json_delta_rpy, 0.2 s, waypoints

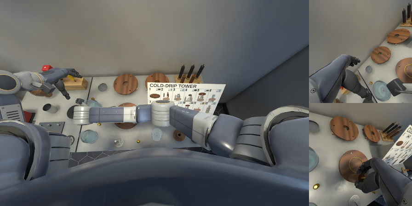R 286 231 133, -18 18 -97, 69 -67 -25, 21, tips 15 29 125, 24 65 126, 6 64 125, -10 43 56, -22 42 51. L 401 371 313, 5 -1 -100, -96 27 -6, 96, tips 15 12 123, 21 -106 124, 4 -106 125, -13 -107 122, -28 -104 102. Base. Head -3 66. Camera 92 0 767, 41 -2 -91, -5 -100 0

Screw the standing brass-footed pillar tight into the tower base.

{"right": {"position": {"x": 0.6, "y": 0.7, "z": 1.4}, "rotation": {"roll": 0.0, "pitch": 0.1, "yaw": 6.5}, "grip": 0.26, "thumb": {"thumb_x": 0.0, "thumb_y": -3.0, "thumb_z": 0.0}, "index": {"index_x": 0.0, "index_y": 3.0, "index_z": 0.0}, "middle": {"middle_x": 0.0, "middle_y": 3.0, "middle_z": 0.0}, "ring": {"ring_x": -0.1, "ring_y": 0.3, "ring_z": -0.2}, "little": {"little_x": 0.4, "little_y": 0.0, "little_z": 0.0}}, "left": {"position": {"x": 0.2, "y": -0.2, "z": 0.0}, "rotation": {"roll": 0.1, "pitch": 0.0, "yaw": 0.0}}, "base": {"forward": -0.2, "left": 0.0, "turn_left": 0.0}}
